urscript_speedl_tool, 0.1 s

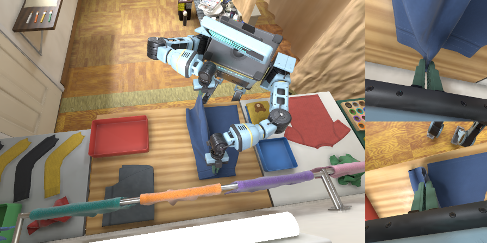R 127 845 595, -2 99 10, 99 1 13, 2. L 197 958 168, 5 88 -47, 99 1 13, 6. Base. Camera 1835, 2 90 43, 100 -2 0

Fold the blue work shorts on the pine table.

speedl(in_tool([0.000, 0.000, 0.000, 0.00, 0.00, 0.00]), a=5) # right
rq_move(255) # right
speedl(in_tool([0.000, 0.000, 0.000, 0.00, 0.00, 0.00]), a=5) # left
rq_move(240) # left
set_base([-0.080, 0.106, 0.00])
